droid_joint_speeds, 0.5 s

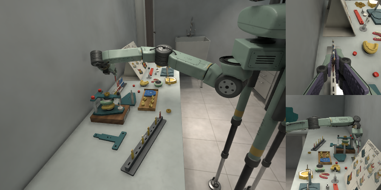R joints 27 105 -102 54 -121 106 104, 907 -197 155, 5 -79 -62, -100 -7 0, 6. Torso joints 592. Base. Camera 427 691 503, 26 -84 -48, -96 -27 -5

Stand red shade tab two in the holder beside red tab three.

[0.02, -0.10, -0.04, 0.06, -0.03, -0.05, 0.11, 1.00, 0.000, 0.000, 0.000, 0.000]
